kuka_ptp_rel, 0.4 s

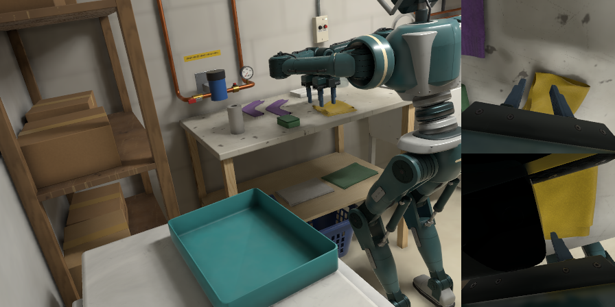R joints 92 -12 -93 78 93 -88 94, 366 152 937, -1 -2 -100, -7 -100 2, 49. L joints 90 38 -92 99 90 -87 -122, 469 144 934, 0 -2 -100, -6 -100 2, 49. Torso joints 375. Base. Camera -939 1079 1390, 88 -30 -38, -37 -92 -14

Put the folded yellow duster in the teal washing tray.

R: PTP_REL {A1 -1.93, A2 -3.49, A3 -4.99, A4 -5.29, A5 0.31, A6 1.35, A7 1.47}
L: PTP_REL {A1 -4.35, A2 0.69, A3 -0.57, A4 -0.67, A5 -1.66, A6 5.30, A7 -4.94}
SET_torso({t1 1.0})
